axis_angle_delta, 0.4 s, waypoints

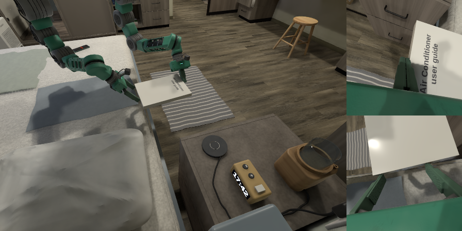R 454 6 112, 13 56 -82, 97 -23 0, 104. L 536 290 101, 66 -15 -73, -22 -98 0, 0. Base. Camera 1144 -222 681, -56 39 -73, 58 82 -1

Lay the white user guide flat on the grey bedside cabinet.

right position: 3.1 10.8 0.7; rotation: 0.79 -0.26 0.56 3.0
left position: 2.1 9.0 0.1; rotation: -0.77 -0.10 0.63 0.6
base: 0.0 0.0 0.0
